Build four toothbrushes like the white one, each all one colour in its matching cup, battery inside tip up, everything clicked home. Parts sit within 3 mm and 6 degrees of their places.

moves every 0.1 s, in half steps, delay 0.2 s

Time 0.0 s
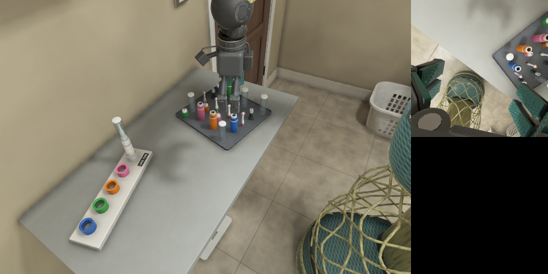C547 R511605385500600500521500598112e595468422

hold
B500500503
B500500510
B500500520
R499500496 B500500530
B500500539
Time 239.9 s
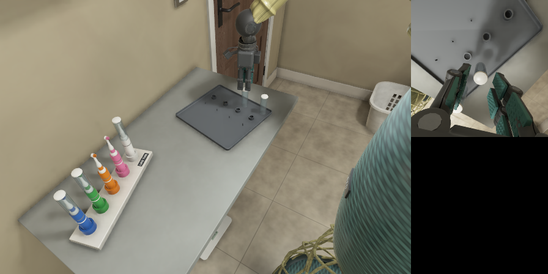C547 R531647462500600500530500595041e621507458

hold
R499516498
R500534500
R500548500e473520514
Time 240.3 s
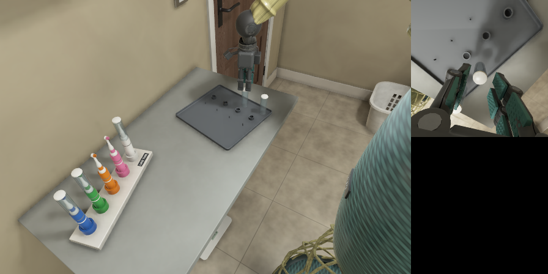C547 R532647462500600500531500595041e621507458

R500552500e470524516
R500538500e476518510
R500518500e489508505
Re498502501
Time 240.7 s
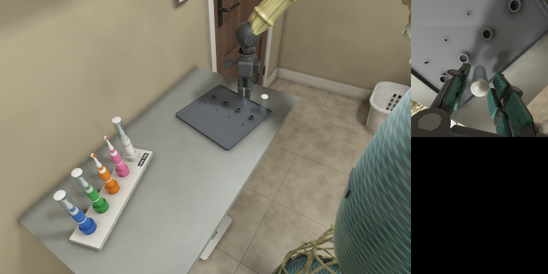C547 R532657462500600500530500595041e615511460

hold
R499500498500500500460
R499500498
hold
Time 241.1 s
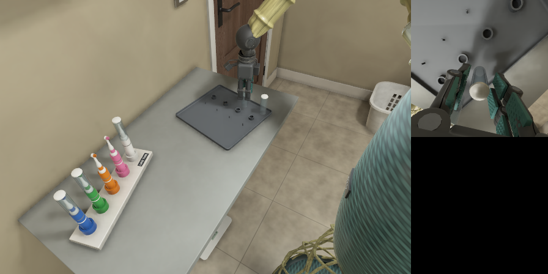C547 R532659462500600500530500595041e614512461

hold
hold
hold
R500484500
R498466497
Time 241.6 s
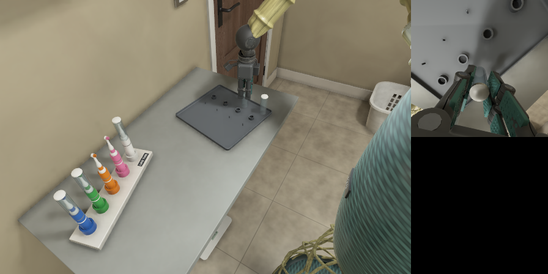C547 R532659462500600500530500595024e613512461

R485442483e514476484
R468428471e503468479
R447428455e480464475
R432438443e455466473
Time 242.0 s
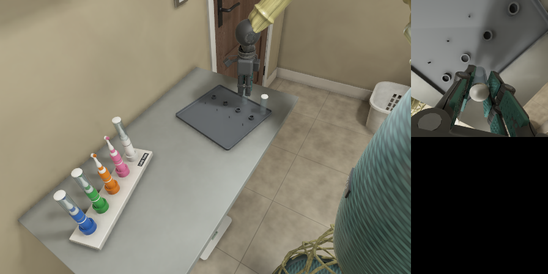C547 R530652461499600500531500595024e616509459

R425452436e439470474
R421460433e432476474
R419466433e428480471
R417468431e427482470
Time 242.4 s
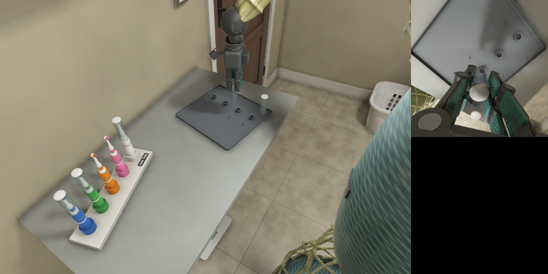C547 R517639449500600500530500595024e607501453

R417468431e427484470
R419470430e429486469
R419470430e430488466
R418470433e430490463
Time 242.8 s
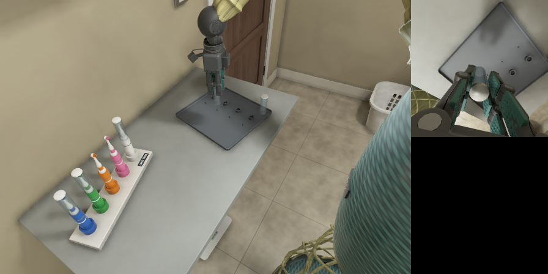C547 R499632435500600500531500595024e591496446

R418468433e432492462
R417470431e434494461
R419468430e434494458
R419470430500500500500e434496458
